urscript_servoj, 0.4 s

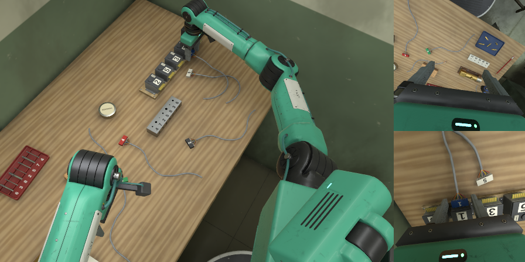R joints 33 68 -19 55 66 -93 -10, 495 -799 45, -1 1 -100, 27 96 1, 52. L joints 105 13 -84 97 -75 97 -94, 499 -47 315, 0 0 -100, 0 100 0, 110. Torso joints 660. Base. Camera 275 192 1184, 8 -50 -86, -96 -26 6
servoj([0.5745, 1.1937, -0.3272, 0.9564, 1.1587, -1.6202, -0.1800]) # right
rq_move(134) # right
servoj([1.8279, 0.2243, -1.4610, 1.6985, -1.3018, 1.7000, -1.6359]) # left
rq_move(0) # left
set_torso([0.660])
set_base([0.000, 0.000, 0.0000])

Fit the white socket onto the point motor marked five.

servoj([0.5707, 1.2103, -0.3171, 0.9830, 1.1693, -1.6379, -0.1674]) # right
